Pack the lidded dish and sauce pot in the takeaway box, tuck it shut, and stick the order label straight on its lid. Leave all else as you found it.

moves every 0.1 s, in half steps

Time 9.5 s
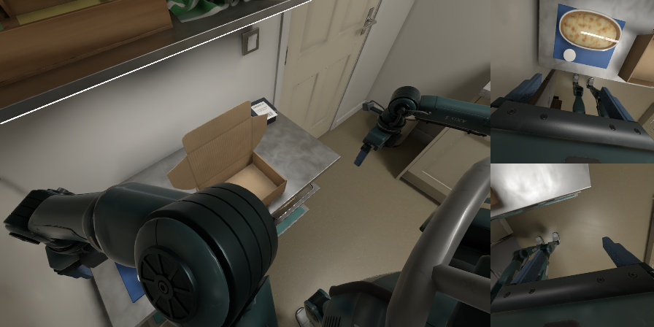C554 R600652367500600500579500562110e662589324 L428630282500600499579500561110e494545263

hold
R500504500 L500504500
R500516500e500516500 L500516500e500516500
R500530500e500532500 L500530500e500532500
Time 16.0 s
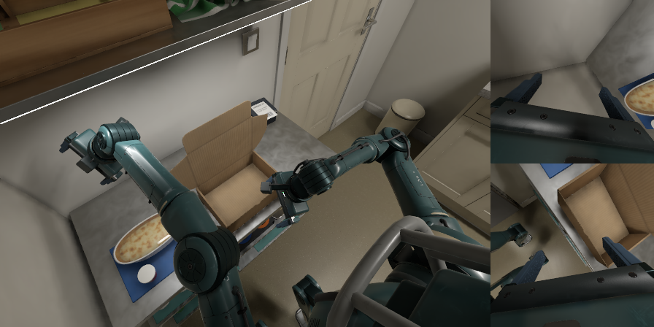C554 R518657324465593513471476593110e599625355 L392621335423563513556575466110e484595273

L455478491503498529500
L441470489506496536500
L435466488504496542500
L433464489504498545500
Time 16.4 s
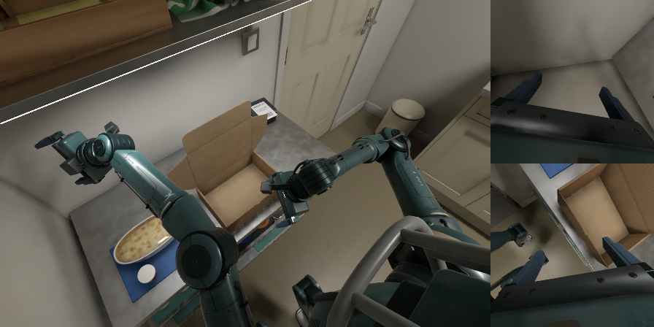C554 R518657324465593513471476593110e599625355 L380615333410542512537587469110e484600275

L436460496501508551500
L439456501496516556500e492540509
L451460513489528559500
L463468522481536557500
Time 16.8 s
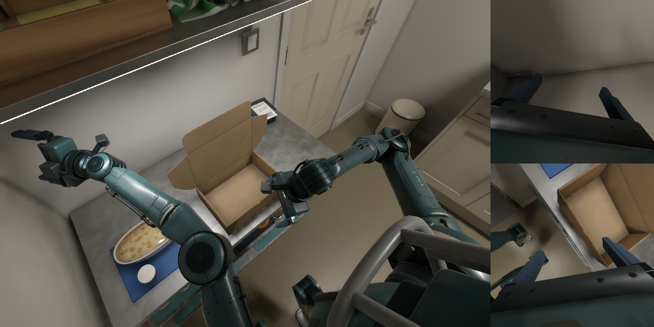C554 R518657324465593513471476593110e599625355 L367606334403501525492592463110e482608277

L483482525474538550500
L497492526471538545500
L512498523468538541500
L525502521466538542500
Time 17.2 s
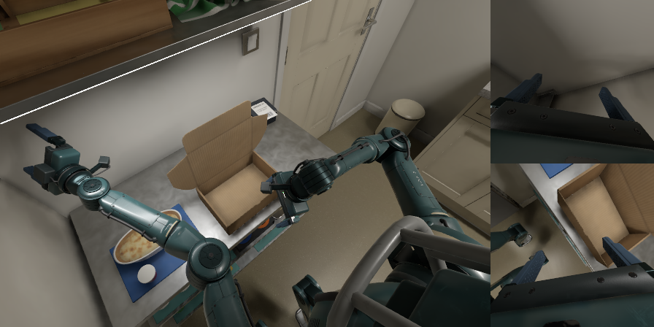C554 R518657324465593513471476593110e599625355 L367604339417482552453574452110e479627277

L540496516464536548500e471608472
L556494515461538554500e467600461
L570482505464536562500
L582478499468532571500
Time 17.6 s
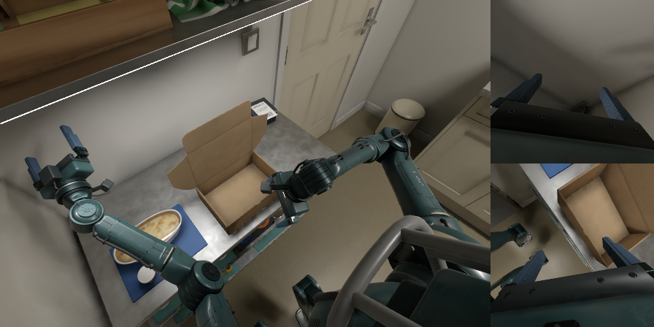C554 R518657324465593513471476593110e599625355 L380603341444471577419534453110e473648270

L591472495476528575500
L596466488479526579500
L599464482485522581500
L602466478490520584500
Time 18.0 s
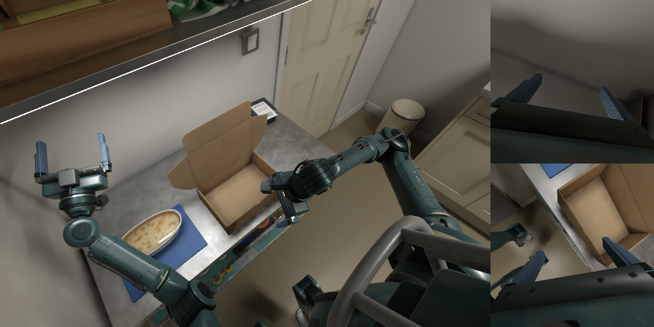C554 R518657324465593513471476593110e599625355 L400597339478462590408478468110e467659261

L606470477496518585500
L605474473503516584500
L605480473506514585500
L605484473508514585500
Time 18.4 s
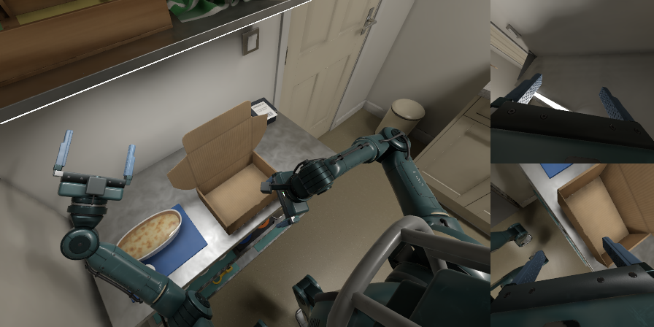C554 R518657324465593513471476593110e599625355 L423593335513459590433429478110e465663256

L604492475511514583500
L604500475513514584500
L602510478515516584500
L597516480517518583500e494492501
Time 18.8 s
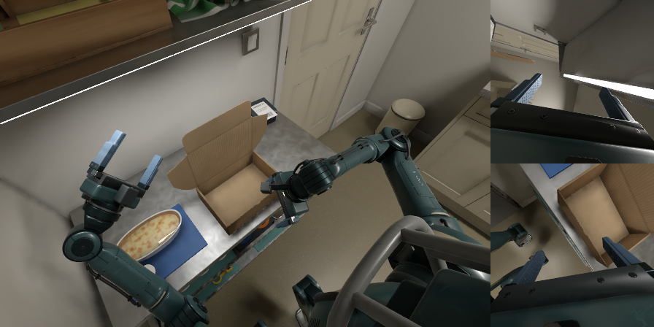C554 R518657324465593513471476593110e599625355 L445595331545471584482404477110e463664253

L591522482519518581500
L588528484520520579500
L582538487520522579500
L578544488520526579500
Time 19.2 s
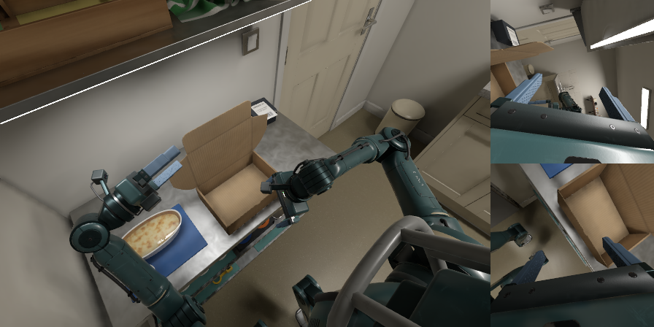C554 R518657324465593513471476593110e599625355 L462601328566490574526410465110e462662254

L571548493518528577500
L564550496516530576500
L555554498514530576500
L547554499514532576500e479462502
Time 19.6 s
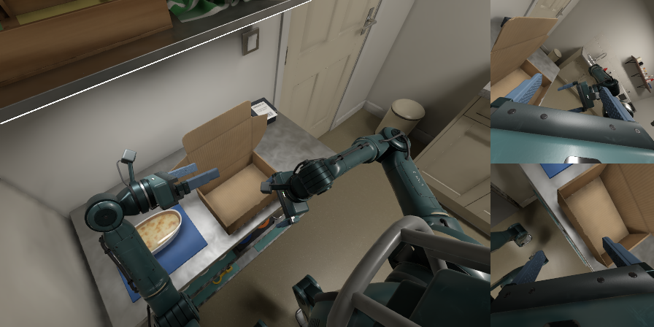C554 R518657324465593513471476593110e599625355 L475612327577523559559440446110e459657255

L536552501510532577500e461444491
L528552503506532578500e452430483
L516546503502528578500e456418486
L507540503500526577500e467412492
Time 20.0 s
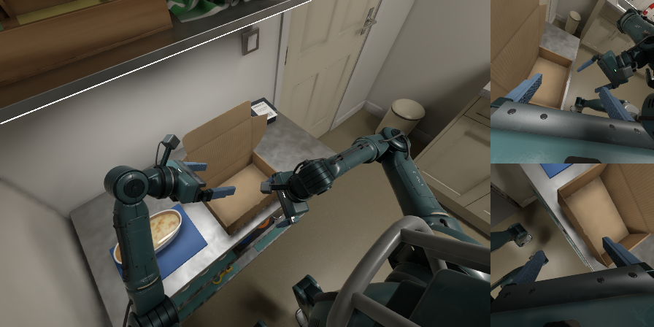C554 R518657324465593513471476593110e599625355 L481624327561566543567485427110e451644252

L499532504495520580500e474398495
L493524503493514582500e483392495
L486516497491508582500e491388492
L481512492489504581500e503394494
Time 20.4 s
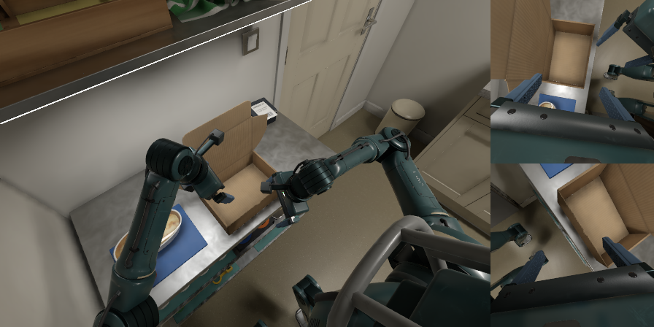C554 R518657324465593513471476593110e599625355 L479628327517593534558518421110e447621251

L478516486489500581500e511396494
L477522481488500583500e520398494
L471536470483502580500e526404493
L461552458475502577500e534410494
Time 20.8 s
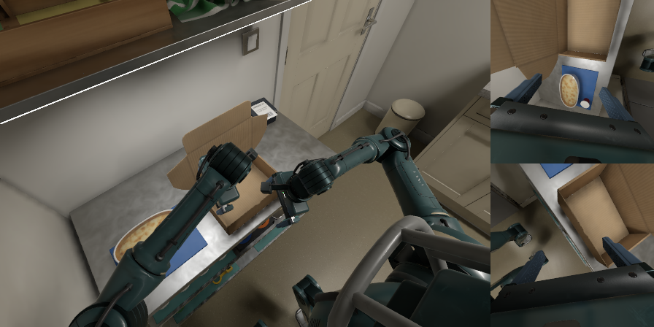C554 R518657324465593513471476593110e599625355 L474634322462589524539539417110e451600250

L445560447467504567500e536422494
L431558442459506555500e529446497
L436542453462504538500e522464500
L451522470473502523500e516480503
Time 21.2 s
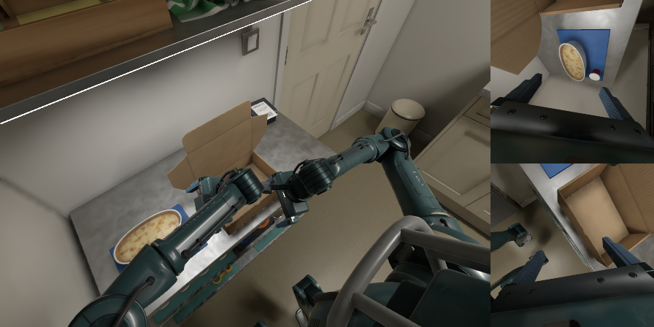C554 R518657324465593513471476593110e599625355 L462643313434575506524529408110e457588249

L474506487486502512500
hold
hold
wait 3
B501497504
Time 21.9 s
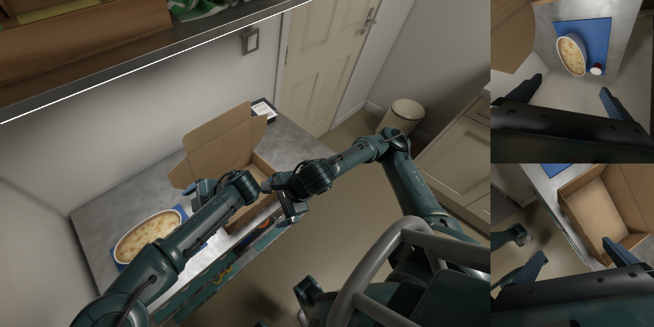C554 R518657324465593513471476593110e599625355 L459644311430572502522525406110e457587249

B503492511
B506486520
B509480529
B512474536
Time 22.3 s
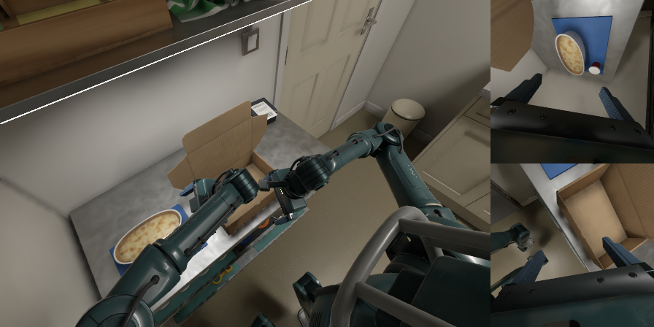C554 R516657326465593512466476591110e595625361 L458644310430572499527525407110e459587248

B514469542
B516466547
B517466549
B517465551
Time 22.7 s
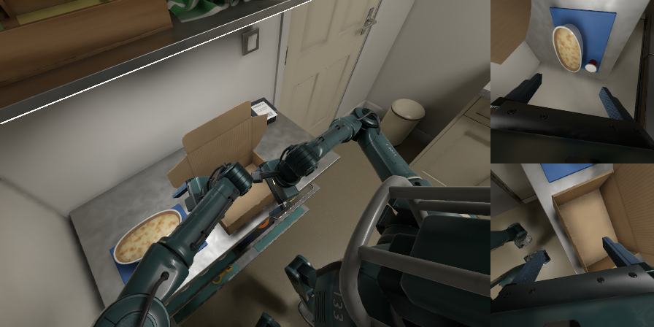C554 R510657333463593507455476586110e584625378 L455644310431572490539525411110e464587248

B516466549
B514468545
B513472540
B511477533
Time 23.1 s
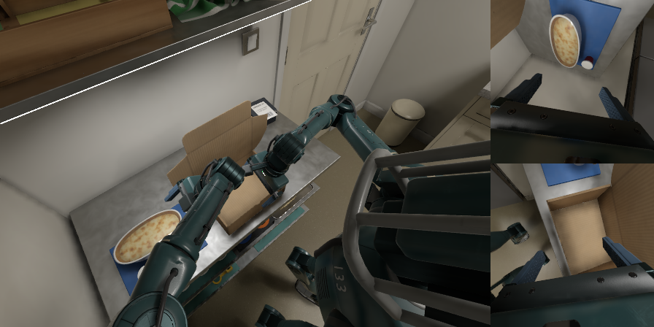C554 R504657338463593502444476580110e571625393 L452644308433572481549525417110e469587248

B508482526
L500500498 B505488517
hold
hold
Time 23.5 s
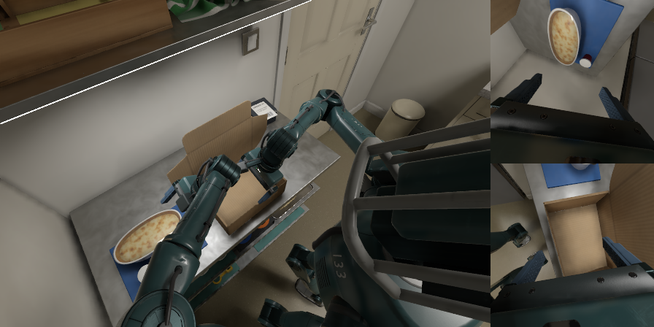C554 R501657340463593500439476576110e565625399 L450644307434572477555525420110e471587248

hold
hold
hold
R494500499 L496500499
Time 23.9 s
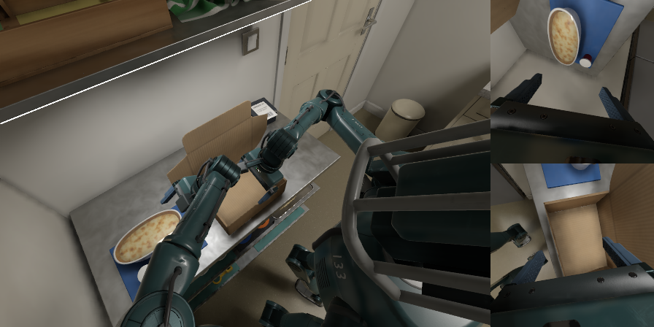C554 R501657340463593500439476576110e565625398 L450644307434572477555525420110e471587248

R487500495 L488502498501500496500
R468504488 L469506494503500493500
R447506480 L451510491507502487500
R422508471 L432514485509502483500
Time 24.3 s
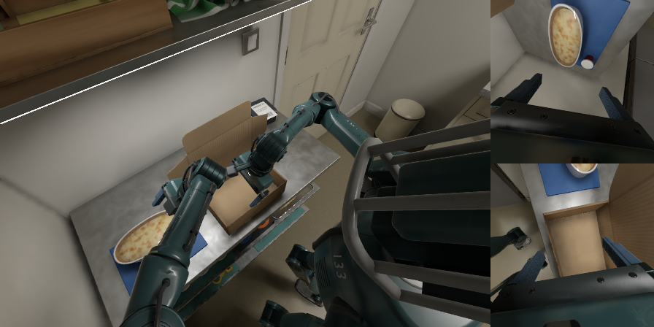C554 R492658337463593500439476576110e559625396 L443646305439577480556523420110e469589245

R409510467 L420518483512502480500
R403512465 L414524482512502478500
R399516465 L412528481513502476500
R397518464 L414534482513502476500
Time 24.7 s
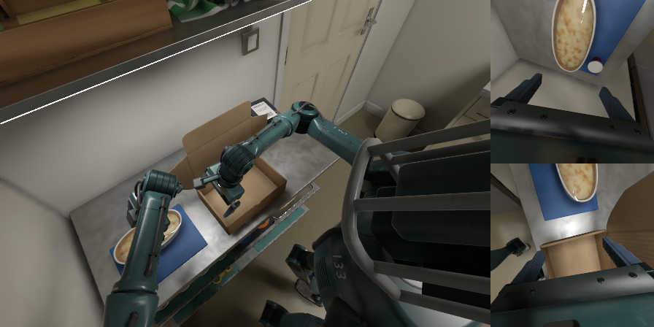C554 R474660331463593500439476576110e544626385 L427650302451586486558521422110e464596236

R398522467 L418542482512502478500e485536483
R398526471 L422550483512502478500e487538492
R399532475 L428558484510502478500
R404540480 L438566484510502478500
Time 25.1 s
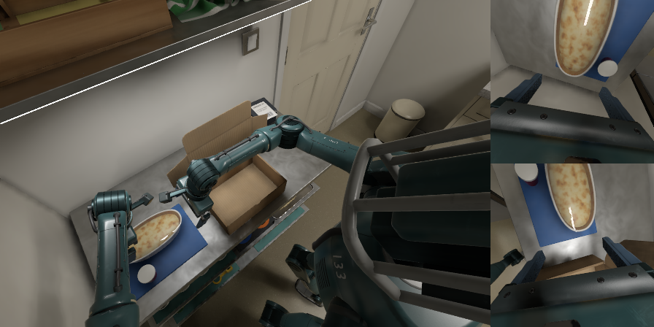C554 R451667324463593500439476576110e531627371 L409662298468595495561516423110e461605234

R412544483 L451570489512502480500
R429542491 L465562491511502484500
R448536496 L477550494507502487500
R467524500 L488532498503500493500
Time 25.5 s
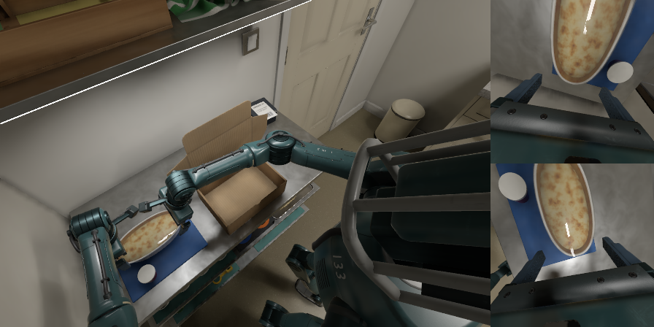C554 R438674322463593500439476576110e524630359 L402673296479598501562514423110e460614236

R484514501 L496516499503500496500
L500504500
hold
R500500500
hold
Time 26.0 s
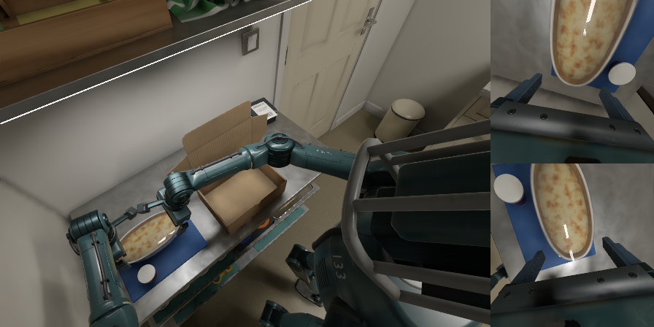C554 R436676322463593500439476576110e523631357 L402676296480598502562514423110e459616236

L500500500
R500502500 L500502500
R498506502 L502508500
R495516503498498502500 L502518500
R493526505e502506502 L500530502
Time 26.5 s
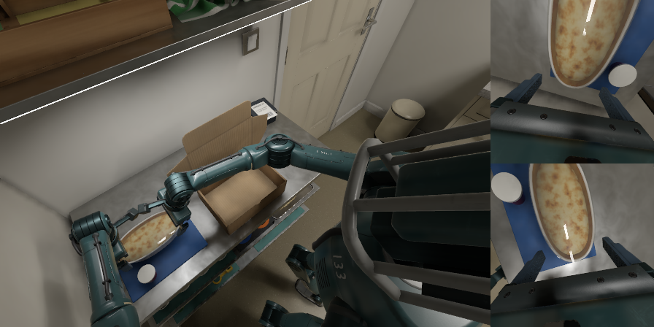C554 R435678322462593499439476575110e523632357 L402678296480598502562514423110e459617236

R490538510500498502500 L497542506
R488546512500498502500 L495548507
R490546510 L495548507
R490540508500500500496 L495540507500500500496e503516515
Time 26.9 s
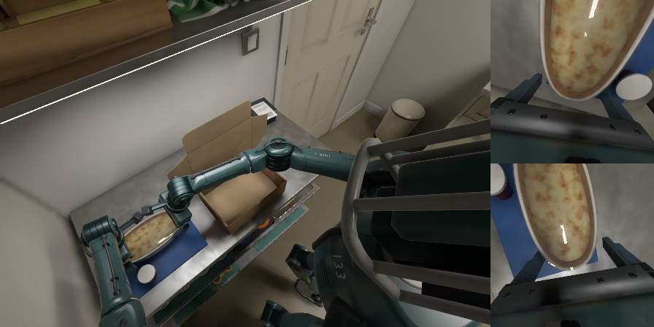C554 R433687324461592498438476575109e523635356 L401688297481598502562514423110e459622239

R493528505 L495528503
R497516504500500500496 L498516502500500500496
R500506502
R500502502500500500496 L500502502500500500496
